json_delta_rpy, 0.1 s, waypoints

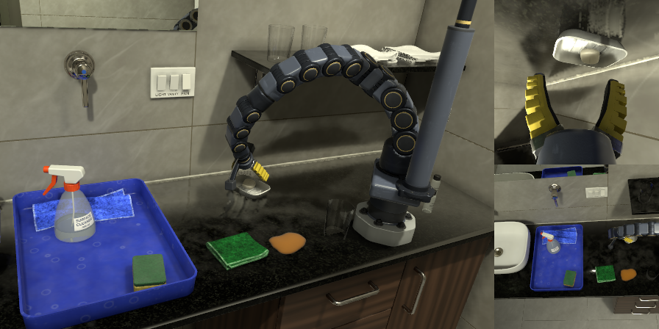R 390 18 910, -10 -63 -77, 99 -17 2, 66. Camera 97 1122 1462, 24 -87 -42, -95 -31 10

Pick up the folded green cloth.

{"arm": {"position": {"x": -18.1, "y": 70.6, "z": -3.7}, "rotation": {"roll": 10.0, "pitch": -2.0, "yaw": -7.1}}}
